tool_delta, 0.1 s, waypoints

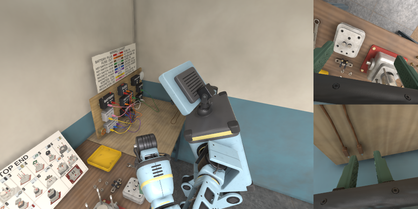R 235 800 1343, 18 87 47, -94 0 35, 29. L -25 641 426, 0 100 0, -19 0 -98, 110. Base. Camera 870, 2 52 85, 100 -4 0

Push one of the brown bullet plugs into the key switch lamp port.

R498486511504499507500 L500500501500500501500 B500500500
